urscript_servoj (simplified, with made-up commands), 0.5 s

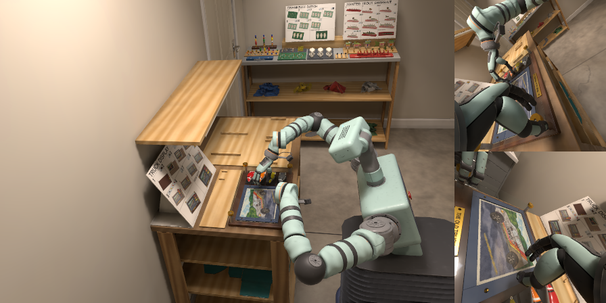R joints 111 74 -68 112 110 -74 48, 569 -121 66, 1 0 -100, 77 64 1, 30, tips 12 20 103, 20 63 105, 5 62 105. L joints 104 73 -55 124 124 -76 30, 463 79 68, 0 0 -100, -34 94 0, 33, tips 18 -14 105, 20 -59 105, 6 -60 105. Torso joints 85. Base. Camera 348 1222 1085, 23 -82 -53, -97 -21 -10
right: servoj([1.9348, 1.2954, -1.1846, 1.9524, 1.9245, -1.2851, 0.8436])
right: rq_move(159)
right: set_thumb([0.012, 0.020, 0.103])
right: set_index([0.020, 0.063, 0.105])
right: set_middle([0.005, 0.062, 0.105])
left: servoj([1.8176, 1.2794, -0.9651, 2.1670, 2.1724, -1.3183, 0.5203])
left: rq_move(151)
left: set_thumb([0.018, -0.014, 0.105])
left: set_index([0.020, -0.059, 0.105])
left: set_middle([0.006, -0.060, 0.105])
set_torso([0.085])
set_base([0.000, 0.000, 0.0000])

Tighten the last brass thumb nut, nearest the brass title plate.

right: servoj([1.9223, 1.2925, -1.1925, 1.9553, 1.9135, -1.2816, 0.8399])
right: rq_move(149)
right: set_thumb([0.012, 0.017, 0.104])
right: set_index([0.020, 0.062, 0.105])
left: servoj([1.8375, 1.3378, -0.9847, 2.2220, 2.0986, -1.3064, 0.6866])
left: rq_move(174)
left: set_thumb([0.009, -0.022, 0.104])
left: set_index([0.020, -0.060, 0.105])
set_base([0.000, 0.000, -0.0007])
